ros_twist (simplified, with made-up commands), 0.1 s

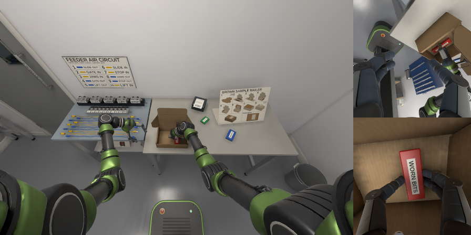R 605 2 826, 18 -1 -98, -3 -100 0, 35, tips 0 -23 145, 12 28 147, -12 30 146. L 553 251 963, -16 -49 -85, 63 -72 30, 72, tips 0 45 146, 12 -44 147, -12 -44 147. Base. Head 0 52. Camera 110 1 1736, 61 0 -79, 0 -100 0

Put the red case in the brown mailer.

right_twist: {linear: {x: 0.002, y: -0.002, z: -0.005}, angular: {x: 0.00, y: 0.00, z: 0.00}}
right_gripper: {position: 0.020}
right_thumb: {thumb_x: 0.000, thumb_y: 0.000, thumb_z: 0.000}
right_index: {index_x: 0.000, index_y: 0.000, index_z: 0.000}
right_middle: {middle_x: 0.000, middle_y: 0.000, middle_z: 0.000}
left_twist: {linear: {x: 0.000, y: 0.000, z: 0.000}, angular: {x: 0.00, y: 0.00, z: 0.00}}
left_gripper: {position: 0.072}
left_thumb: {thumb_x: 0.000, thumb_y: 0.000, thumb_z: 0.000}
left_index: {index_x: 0.000, index_y: 0.000, index_z: 0.000}
left_middle: {middle_x: 0.000, middle_y: 0.000, middle_z: 0.000}
cmd_vel: {linear: {x: 0.000, y: 0.000}, angular: {z: 0.00}}
head: {pan: 0.00, tilt: 0.00}
